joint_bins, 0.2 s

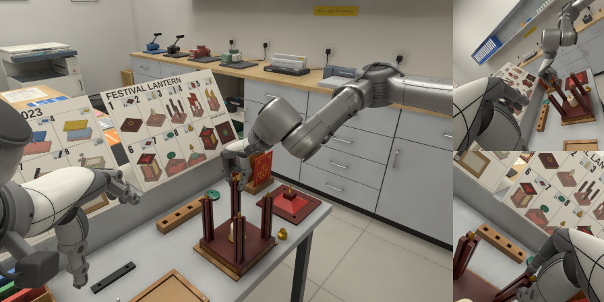R joints 78 42 -82 117 44 -82 96, 637 -30 152, 0 0 -100, 100 1 0, 6, tips 16 35 134, 17 65 135, 7 48 68, -11 47 60. L joints 46 106 -40 119 146 -41 -48, 522 352 304, 17 -29 -94, -48 81 -34, 104, tips 9 10 133, 25 -112 135, 6 -113 135, -11 -113 131. Torso joints 702. Base. Camera 187 463 584, 63 -64 -45, -72 -69 -2

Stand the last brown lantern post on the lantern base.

128 128 128 128 128 128 128 13 127 118 131 126 138 131 128 128 128 128 128 128 128 128 128 128 128 128 128 255 128 128 128 128 128 128 128 128 128 128 128 128 128 128 128 128
